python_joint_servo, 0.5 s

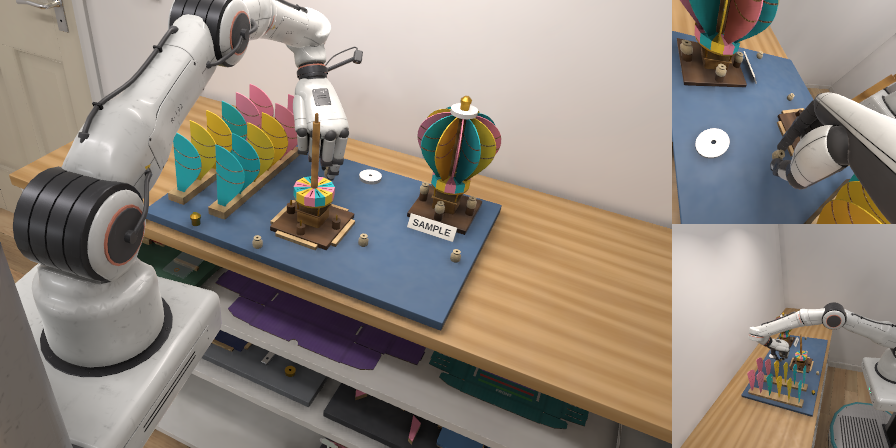R joints 2 61 52 -61 120 107, 688 -117 929, 2 0 -100, -83 -55 -1, 5, tips 22 47 176, 23 83 178, 9 63 90, -14 60 80, -31 60 72. Torso joints 589. Base. Camera -405 -441 1613, 78 21 -59, 30 -95 5
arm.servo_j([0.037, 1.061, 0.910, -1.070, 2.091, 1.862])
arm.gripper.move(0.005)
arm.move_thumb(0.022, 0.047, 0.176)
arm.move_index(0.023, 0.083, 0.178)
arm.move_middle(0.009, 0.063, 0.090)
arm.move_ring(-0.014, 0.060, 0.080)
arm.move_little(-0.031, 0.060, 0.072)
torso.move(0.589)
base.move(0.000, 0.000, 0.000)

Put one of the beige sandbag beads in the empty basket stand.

arm.servo_j([0.062, 0.818, 1.247, -0.769, 2.101, 2.338])
arm.gripper.move(0.000)
arm.move_thumb(0.022, 0.055, 0.174)
arm.move_index(0.024, 0.075, 0.176)
arm.move_middle(0.009, 0.063, 0.089)
arm.move_little(-0.030, 0.059, 0.073)
